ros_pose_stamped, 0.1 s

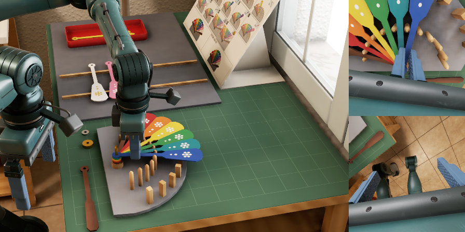R 385 -158 196, 0 0 -100, 0 -100 0, 110. L 492 110 52, 0 1 -100, 14 -99 -1, 9. Base. Camera 715 -800 808, -12 81 -58, 99 15 0
right_pose: {position: {x: 0.3854, y: -0.1581, z: 0.1965}, orientation: {x: -1.000, y: 0.000, z: 0.000, w: 0.001}}
right_gripper: {position: 0.1100}
left_pose: {position: {x: 0.4921, y: 0.1102, z: 0.0523}, orientation: {x: -0.998, y: -0.070, z: 0.000, w: 0.003}}
left_gripper: {position: 0.0088}
base: {forward: 0.0000, left: 0.0000, turn_left: 0.000}

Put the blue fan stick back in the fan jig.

left_pose: {position: {x: 0.4920, y: 0.1105, z: 0.0523}, orientation: {x: -0.998, y: -0.070, z: 0.000, w: 0.003}}
left_gripper: {position: 0.0205}
base: {forward: 0.0001, left: -0.0001, turn_left: 0.000}
